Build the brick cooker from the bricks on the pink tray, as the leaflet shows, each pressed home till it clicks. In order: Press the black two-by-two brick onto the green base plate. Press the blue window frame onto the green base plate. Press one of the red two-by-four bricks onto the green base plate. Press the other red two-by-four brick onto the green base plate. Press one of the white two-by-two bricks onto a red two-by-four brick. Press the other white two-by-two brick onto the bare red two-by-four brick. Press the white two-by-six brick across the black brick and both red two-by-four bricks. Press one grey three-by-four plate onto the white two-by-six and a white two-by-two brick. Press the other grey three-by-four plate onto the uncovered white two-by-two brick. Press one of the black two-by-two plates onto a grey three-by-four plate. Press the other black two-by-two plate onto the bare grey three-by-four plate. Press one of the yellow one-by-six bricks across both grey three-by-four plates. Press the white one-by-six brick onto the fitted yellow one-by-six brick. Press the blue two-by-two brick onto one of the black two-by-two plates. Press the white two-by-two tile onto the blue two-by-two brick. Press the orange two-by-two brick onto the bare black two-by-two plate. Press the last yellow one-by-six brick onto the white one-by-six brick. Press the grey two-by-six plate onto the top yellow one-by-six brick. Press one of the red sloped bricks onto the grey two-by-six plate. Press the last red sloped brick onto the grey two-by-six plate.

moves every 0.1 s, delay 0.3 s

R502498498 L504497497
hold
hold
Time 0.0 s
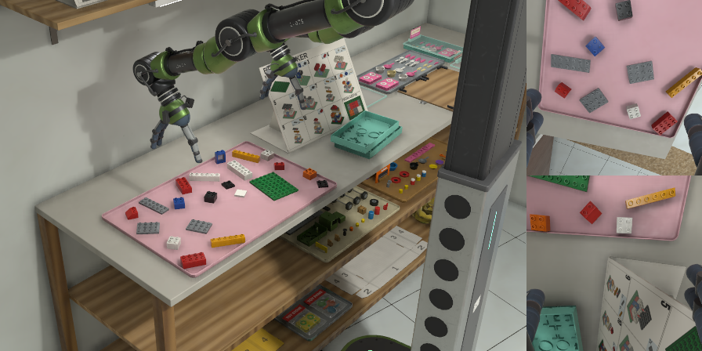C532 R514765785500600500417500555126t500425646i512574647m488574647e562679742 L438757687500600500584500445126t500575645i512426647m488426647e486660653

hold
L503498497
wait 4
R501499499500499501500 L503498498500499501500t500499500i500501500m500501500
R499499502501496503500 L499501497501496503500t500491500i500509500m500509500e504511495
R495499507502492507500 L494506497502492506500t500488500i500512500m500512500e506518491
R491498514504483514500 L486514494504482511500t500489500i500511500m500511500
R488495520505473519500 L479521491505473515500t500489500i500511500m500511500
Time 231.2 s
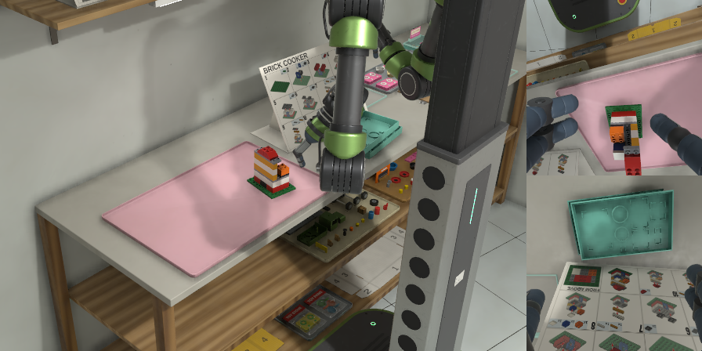C532 R582747823500600500439500420126t500425646i512574647m488574647e612728743 L535768694493597524409504458064t500541640i512460641m488460641e543721604

hold
hold
hold
hold
hold
hold
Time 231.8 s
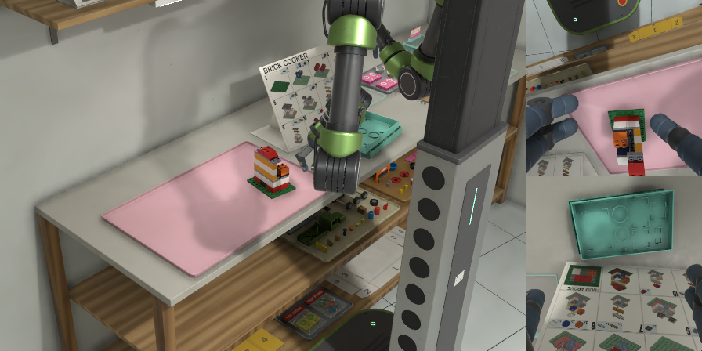C532 R582747823500600500439500420126t500425646i512574647m488574647e612728743 L537770692494597525409504460064t500541640i512460641m488460641e540719601

L502499500
hold
hold
L501500499
hold
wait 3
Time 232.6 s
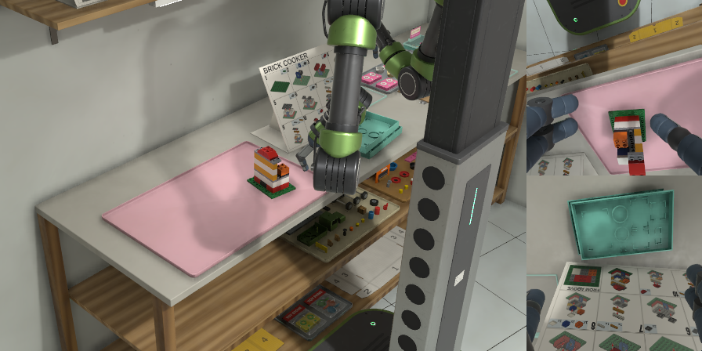C532 R582747823500600500439500420126t500425646i512574647m488574647e612728743 L537770692494597525409504460064t500541640i512460641m488460641e539719601

hold
hold
hold
hold
hold
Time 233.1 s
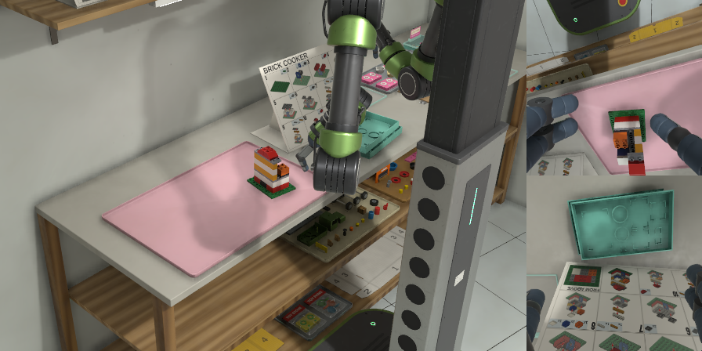C532 R582747823500600500439500420126t500425646i512574647m488574647e612728743 L537770692494597525409504460064t500541640i512460641m488460641e539719601

done
